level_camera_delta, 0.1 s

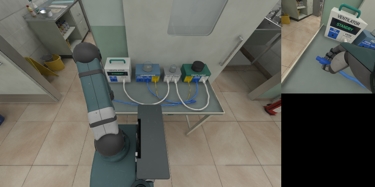R -289 804 522, -37 93 -1, 19 9 98, 16, tips 15 32 124, 24 63 125, 6 63 125. Base. Head -90 54. Camera 885, 0 81 58, 100 0 0

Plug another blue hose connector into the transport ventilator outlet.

R502494518493515508485t502520494i499489497m500490496 B500500500 E501500
